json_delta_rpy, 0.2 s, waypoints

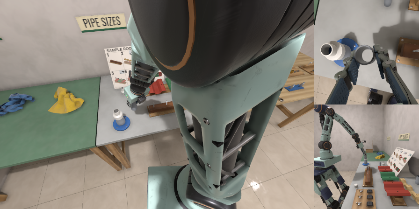R 423 254 181, 34 27 -90, 61 -79 -1, 31. Base. Camera -5 133 692, 63 -1 -78, -2 -100 0

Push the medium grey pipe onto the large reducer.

{"arm": {"position": {"x": -12.1, "y": 44.5, "z": 31.3}, "rotation": {"roll": -0.2, "pitch": 0.0, "yaw": 2.6}, "grip": 0.00}}
